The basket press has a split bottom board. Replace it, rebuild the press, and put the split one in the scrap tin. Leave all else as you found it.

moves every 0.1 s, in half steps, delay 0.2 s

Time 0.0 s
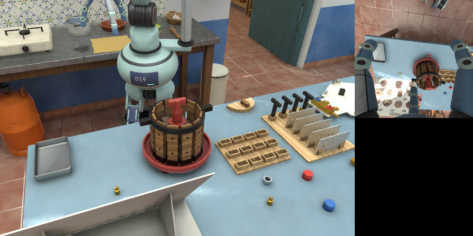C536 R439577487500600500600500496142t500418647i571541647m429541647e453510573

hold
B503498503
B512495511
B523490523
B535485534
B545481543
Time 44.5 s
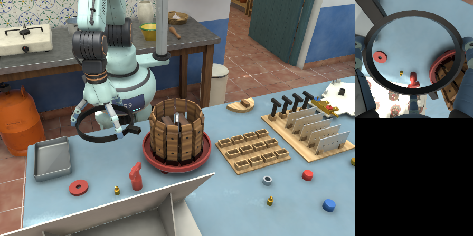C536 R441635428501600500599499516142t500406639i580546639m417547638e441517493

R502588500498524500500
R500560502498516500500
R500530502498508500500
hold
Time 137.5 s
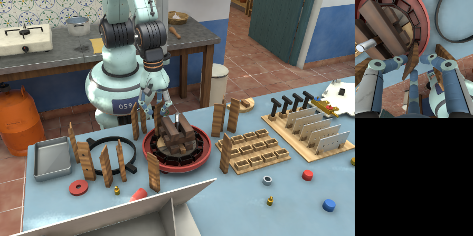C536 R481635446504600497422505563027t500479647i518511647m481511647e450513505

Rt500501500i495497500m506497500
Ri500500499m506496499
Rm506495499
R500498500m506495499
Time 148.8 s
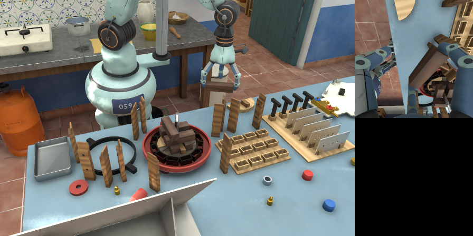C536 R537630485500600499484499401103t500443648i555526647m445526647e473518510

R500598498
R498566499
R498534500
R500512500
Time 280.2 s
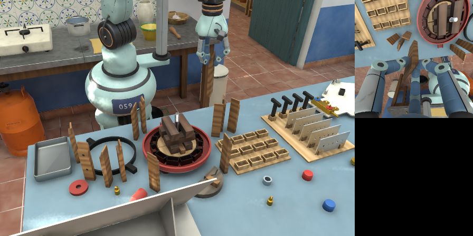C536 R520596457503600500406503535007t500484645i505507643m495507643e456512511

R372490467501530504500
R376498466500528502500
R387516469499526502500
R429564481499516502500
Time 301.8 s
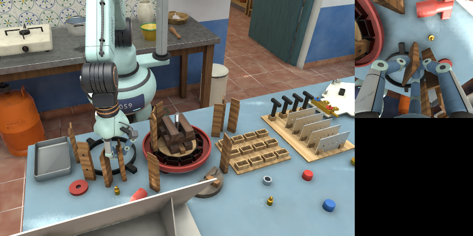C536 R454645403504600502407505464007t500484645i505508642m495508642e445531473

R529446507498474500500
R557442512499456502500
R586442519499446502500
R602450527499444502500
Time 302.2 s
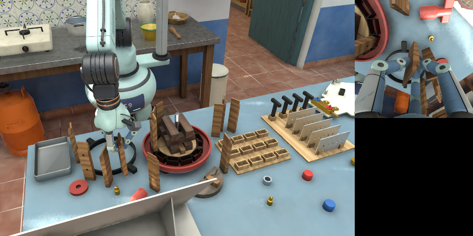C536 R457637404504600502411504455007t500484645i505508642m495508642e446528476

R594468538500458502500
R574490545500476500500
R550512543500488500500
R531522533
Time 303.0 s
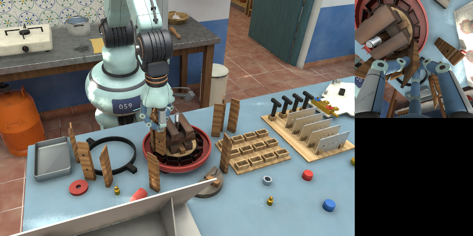C536 R484630417501600501437502422007t500484645i505508642m495508642e456524486

R500502500
R500506500
R500510500
R500510500
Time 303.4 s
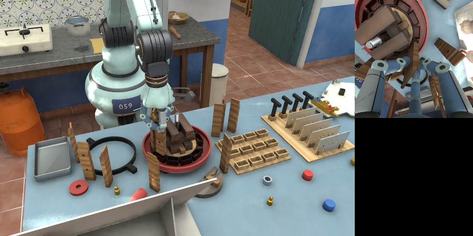C536 R484630417501600502437502422007t500484645i505508642m495508642e456524486

R498510500
R498512500
R500512500
R500512500
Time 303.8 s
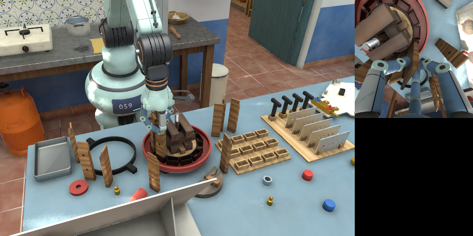C536 R484633417501600502437502422007t500484645i505508642m495508642e456524485

R500510500
R500510500
R500510500
R500510500
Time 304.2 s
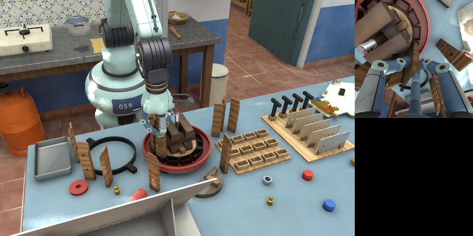C536 R484635417501600502437502422007t500484645i505508642m495508642e456525484

R500510500
R500506500
hold
R500500500
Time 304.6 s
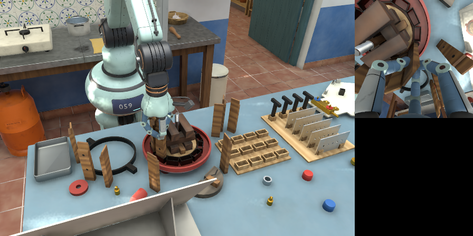C536 R484638417501600502437502422007t500484645i505508642m495508642e457526483

hold
hold
R500502500
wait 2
Rt500517491i485488488m515489489
Rt500501500i499500500m501500500
Rt500498500i502501500m498501500
Rt500496500i503502500m497502500
Rt500494500i508503501m493502501
Rt500493501i510502503m490502503
Rt500495501i511502503m490502503
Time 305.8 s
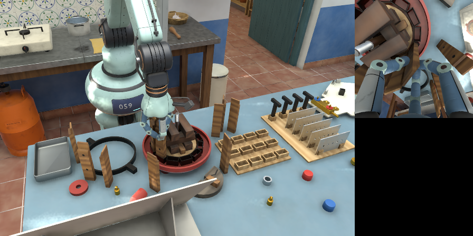C536 R484638417501600502437502422013t500481646i507510643m493510642e457526483

Rt500498501m492501503
R500486500i505501501m495501502
R500466500
R500442500i503500501m497501501
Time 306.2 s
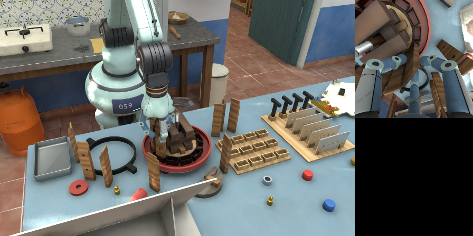C536 R484638417501600502437502422029t500475646i518512646m483512645e457526482

R500424500500504500500i502500501
R488422495501522498500
R467428486501548498500
R442458474502566500500
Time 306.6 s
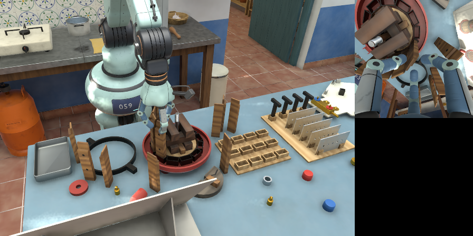C536 R484626417501600501436502423033t500475647i521512646m479512647e455522487

R415498460500570500500
R402528455500566498500
R399540454501562498500
R404544455502558500500
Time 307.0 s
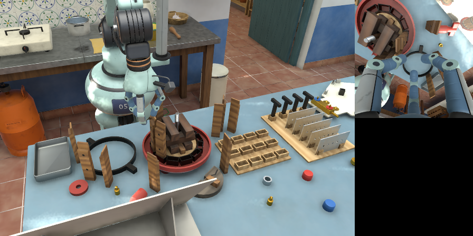C536 R475617412503600501413503452033t500475647i521512647m479513647e450521488

R413540458500552500500
R430532468500542500500
R449522478498530500500
R470514487498518500500
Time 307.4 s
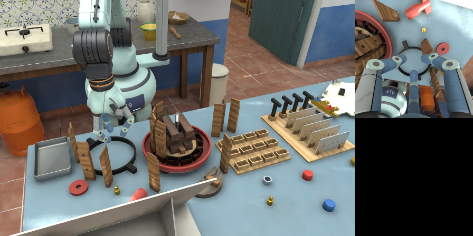C536 R451626401505600500400505500033t500475647i521512647m479513647e443525480

hold
hold
hold
hold
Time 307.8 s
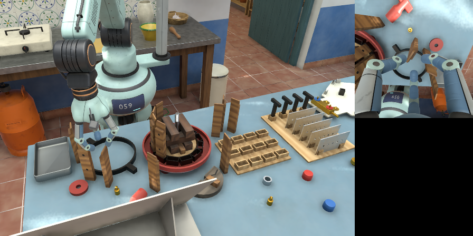C536 R444629398505600499401505516033t500475647i521512647m479513647e441527477

R500518500
R500534500
R500542500
R500542500
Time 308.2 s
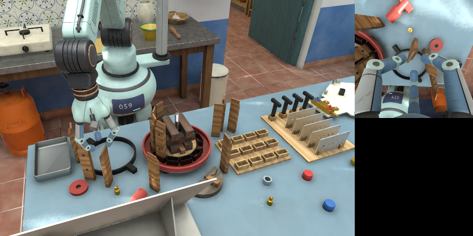C536 R444631398505600499401505515033t500475647i521512647m479513647e441528476

R500540500
R500534500t500505500i495497500m505497500
R500520500
Rt500505500i495497500
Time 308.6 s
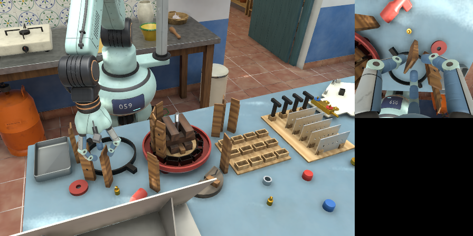C536 R444640398505600499401505515033t500475647i521512647m478513647e441531473

Rt500505500i495497500m505497500
Rt500505500i495497500m505497500
Rt500501500i495497500m505497500
Rt500507496i491495495m508495495
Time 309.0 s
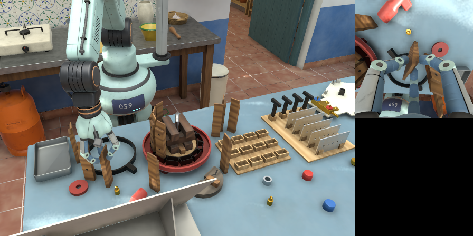C536 R444642398505600499401505515023t500480647i517510647m483510647e441532472

Rt500520489i477486484m522486484
Rt500532479i467480470m532480470
Rt500533478i469479468m531479469
Rt500533478i472479470
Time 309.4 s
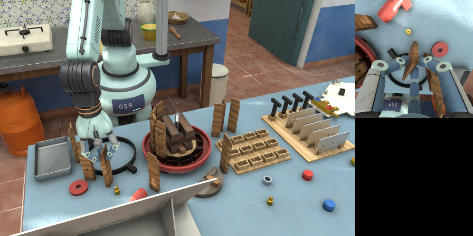C536 R444642398505600499401505515011t500482646i508508645m491508644e441532472

Rm528479472
R500496500i472479471
R500480500
R500456500
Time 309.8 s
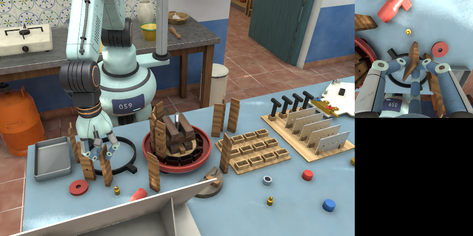C536 R444642398505600499401505515007t500484646i505508643m495508642e441532472

R500428500
R504406501500494500500
R528396503500474502500
R553398505500452502500
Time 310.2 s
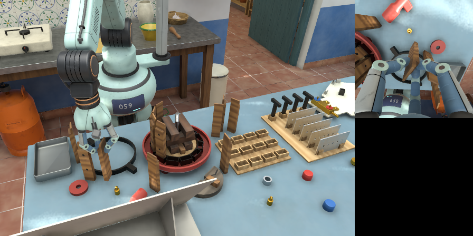C536 R444633398505600499401505515007t500484646i505508643m495508642e441529475

R576412505499432502500
R590428506499420502500
R595436507500414502500
R595436507500412502500
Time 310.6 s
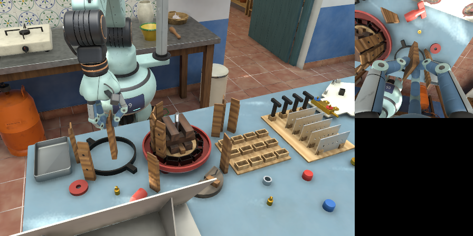C536 R454612399504600499402504482007t500484646i505508643m495508642e444523482

R595436507500414502500
R595438507500416502500
R593452507500416500500
R586478507502420500500
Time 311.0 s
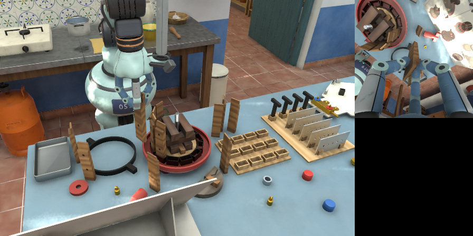C536 R472599400502600501427502431007t500484646i505508643m495508642e451524483

R554540503502448500500
R520602499500478500500
R504628499
R501626504500498498500
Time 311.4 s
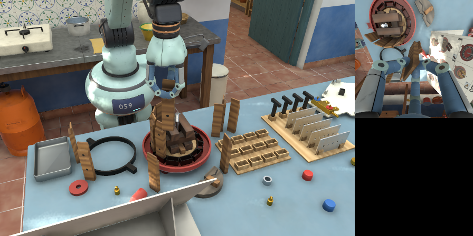C536 R492595402500600502481502402007t500484646i505508643m495508642e459528481

R502598524
R505566544500500500500
R507544550
R505530542
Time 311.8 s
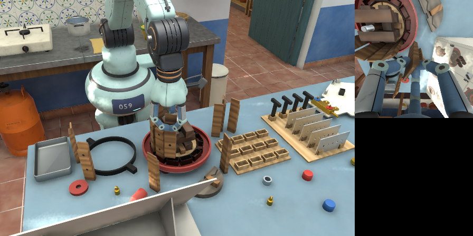C536 R493619402500600502485502401007t500484646i504508643m495508642e460530478

R504516524
hold
hold
hold
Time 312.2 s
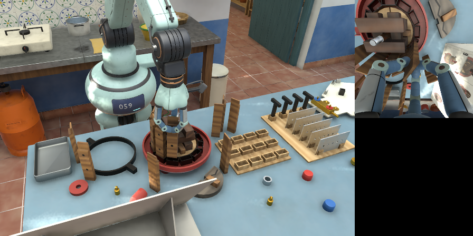C536 R494628412500600502485502401007t500484646i504508643m495508642e460527482

R500502500
R500508500
R500512500
R500512500
R500510500501498498500
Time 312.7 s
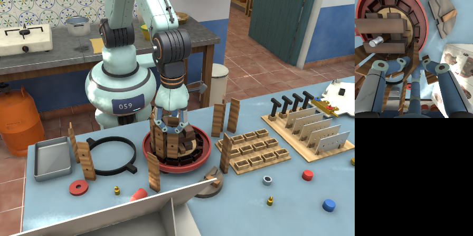C536 R494628412500600502485502401007t500484646i504508643m495508642e460528482

R500510500
R500512498
R500512500
R500510500
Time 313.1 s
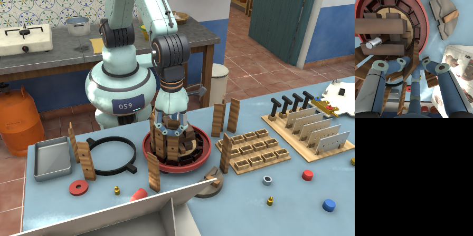C536 R494631412501600503486503401007t500484646i504508643m495508642e461529481

R500510500500498500500
R500512500
R500510500
R500508500
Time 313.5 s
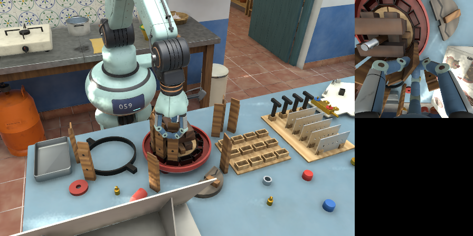C536 R494634412501600503486503401007t500484646i504508643m495508642e461529480

hold
hold
hold
R500500500
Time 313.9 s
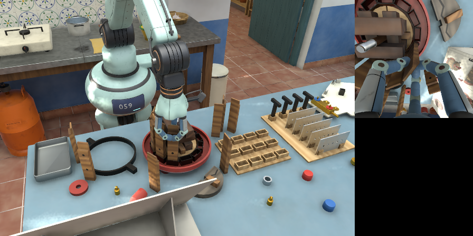C536 R494635412501600503486503401007t500484646i504508643m495508642e461530479

R500502500
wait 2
Rt500525485i478483479m523483480
Rt500509496i492494495m509494495
R500500500t500499500i501500500m499500500
Rt500497500i503502500m497501500
Rt500495500i504502500m496502500
Rt500493500i510503502m491503502
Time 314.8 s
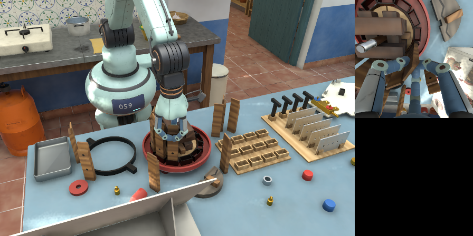C536 R494635412501600503486503401010t500482646i506509644m493509643e461530479

Rt500492500i511503503m489503503
Rt500497501i510502503m490502503
R500494500i507501502m493501502
R500472500
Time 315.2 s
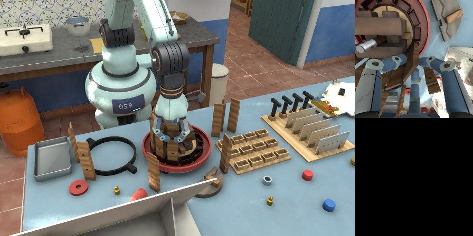C536 R494635412501600503486503401027t500474646i515512645m485511645e461530479

R498446500500502500500i503501501m497501501
R480428503500512500500i502501500
R454426508500526500500
R414452512502538500500i501500500
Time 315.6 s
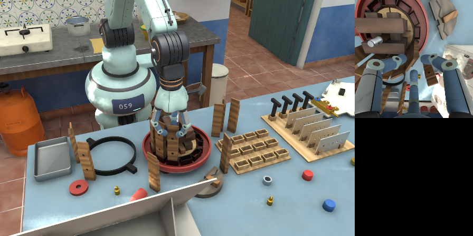C536 R494627412501600503485503401032t500475647i520512647m479512647e460528481

R378484515502544500500
R364504517500546500500
R364508518500546502500
R364508518502544501500
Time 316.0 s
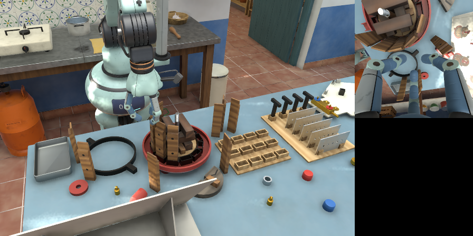C536 R477619414503600503461504408034t500475647i522513647m479513647e451521489

R364510518502544501500
R360510519500546502500
R362512519500544502500
R372518516502542501500
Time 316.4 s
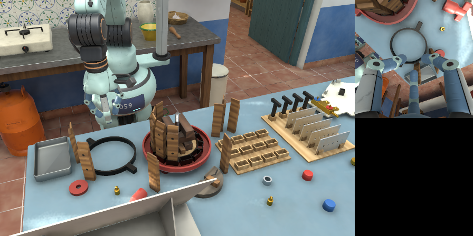C536 R443621419504600502429505430034t500475647i522513647m479513647e442517494

R386524513502542501500
R420532510500536502500
R456536505500524502500
R484524502500512502500
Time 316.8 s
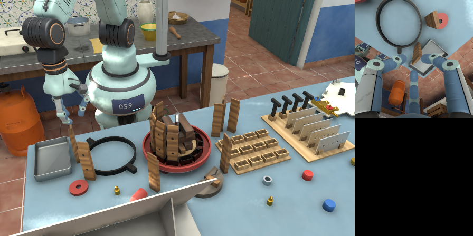C536 R417625423505600502410505456034t500475647i522513647m479513647e434517494

hold
R500500500
R500500500500500500500
R500504500
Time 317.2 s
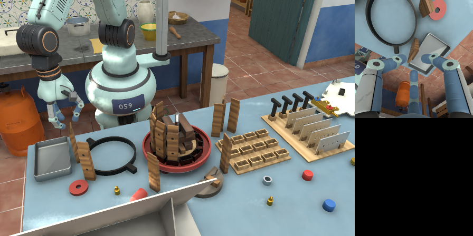C536 R413629423505600502407505464034t500475647i522513647m479513647e431518491

R500520498
R500540498
R500552500
R500554500
